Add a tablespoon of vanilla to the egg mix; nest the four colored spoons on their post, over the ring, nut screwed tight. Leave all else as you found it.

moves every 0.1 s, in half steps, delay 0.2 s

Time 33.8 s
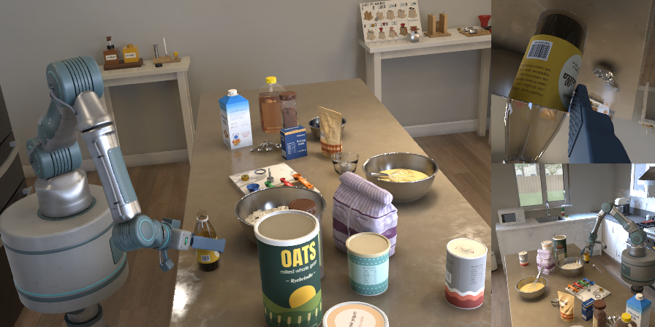C523 R452696590544553573414500552084e396577579

hold
R496496501500500500466
hold
hold
hold
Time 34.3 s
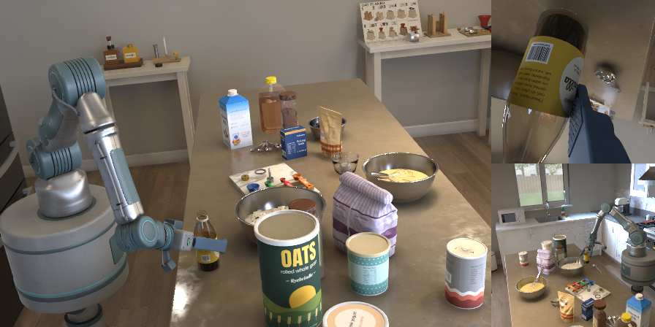C523 R453696591544553573414500552074e397578579

hold
hold
hold
hold
hold
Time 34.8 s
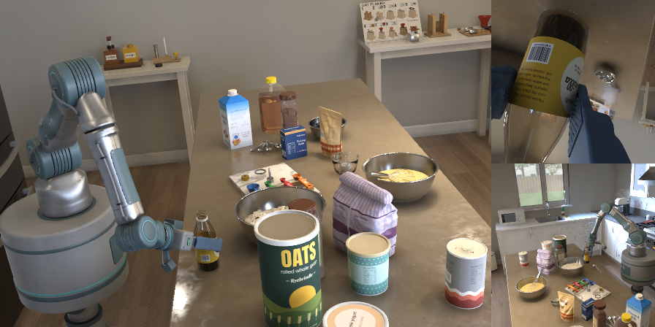C523 R453696591544553573414500552061e397578579

hold
R498484505498502501500
R499468509498504501500
R501448515495510504500
R504434522493516509500
R508428533490522514500
R510430545489528517500
